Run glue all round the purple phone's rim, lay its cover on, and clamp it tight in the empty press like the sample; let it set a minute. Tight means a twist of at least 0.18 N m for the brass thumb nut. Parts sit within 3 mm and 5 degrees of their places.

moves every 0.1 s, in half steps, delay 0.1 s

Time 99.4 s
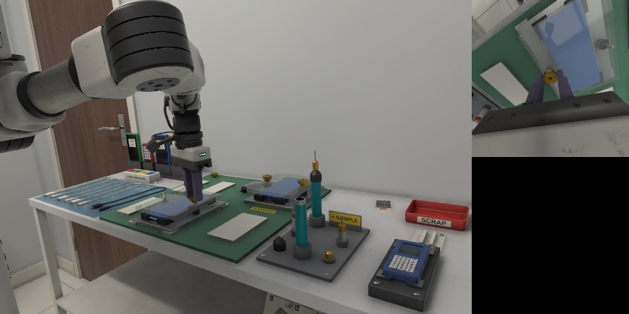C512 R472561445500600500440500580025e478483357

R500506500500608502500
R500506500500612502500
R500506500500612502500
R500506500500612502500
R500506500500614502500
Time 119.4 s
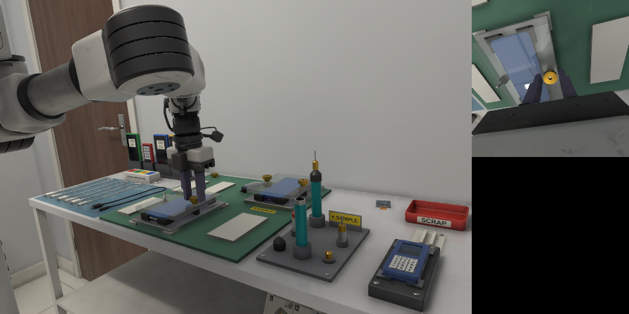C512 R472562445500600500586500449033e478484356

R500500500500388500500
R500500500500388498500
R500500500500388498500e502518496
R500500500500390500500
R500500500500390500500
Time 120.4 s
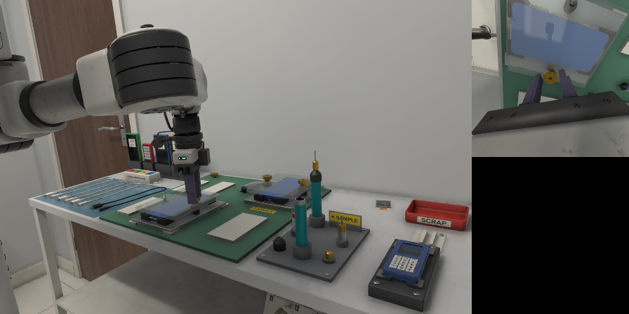C512 R472562445500600500504500600033e479490356

R500500500502390498500
R500500500502388498500
R500500500500388498500
R500500500500388498500
R500500500500396500500
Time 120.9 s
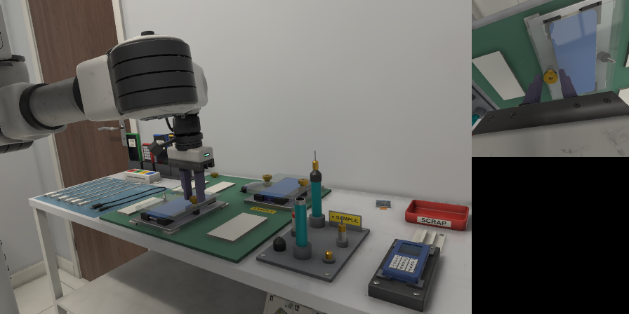C512 R472562445500600500416500555033e479492355

R500500500500434500500
hold
hold
R500500500500500500467
hold
hold
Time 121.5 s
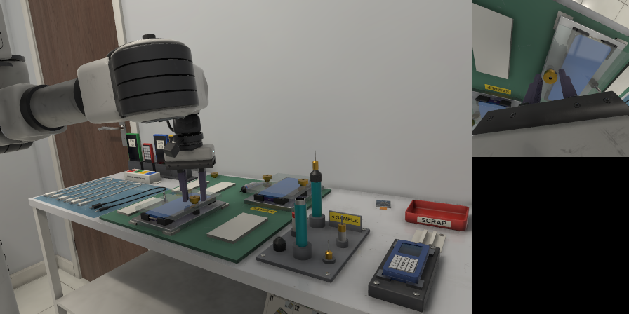C512 R472562445500600500400500508033e479493355

hold
hold
hold
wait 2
R500500500500546500500e500504498
R500500500498592500500
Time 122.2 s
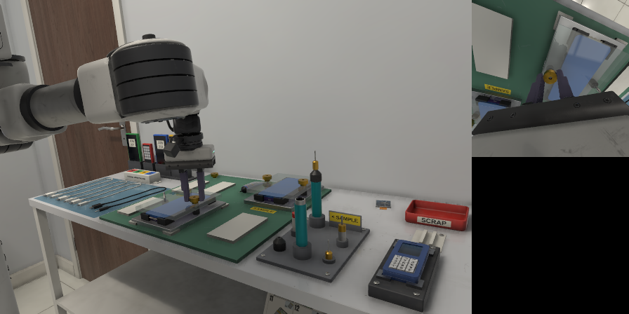C512 R472562445500600500401500512025e479493355

R500500500498610502500
R500500500500610502500
R500500500500612502500
R500500500500612502500
R500500500500612502500
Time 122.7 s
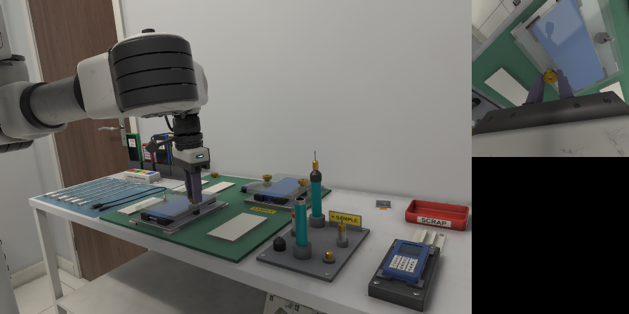C512 R472562445500600500457500590025e479491355

R500500500500612502500e500500502
R500500500500612502500
R500500500500610502500
R500500500500610502500
R500500500500612502500
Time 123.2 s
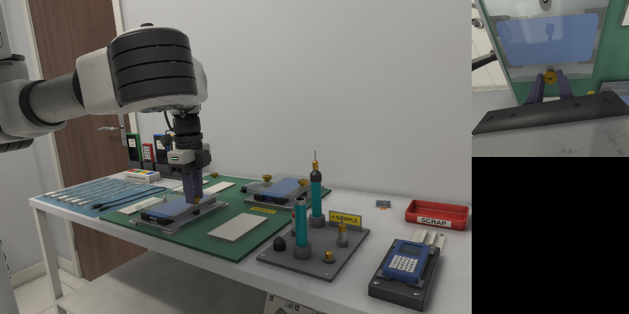C512 R472562445500600500555500584025e479490356

R500500500500612502500
R500500500498612502500
R500500500498612502500
R500500500500612502500
R500500500500612502500e500496504
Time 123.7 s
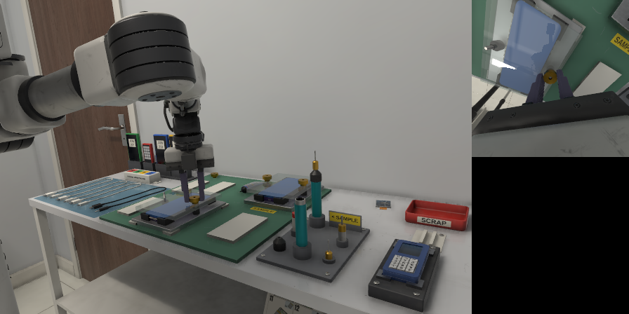C512 R472562445500600500600500496025e478486356

R500500500500612502500
R500500500500612502500
R500500500500610502500
R500500500500610502500
R500500500500612502500
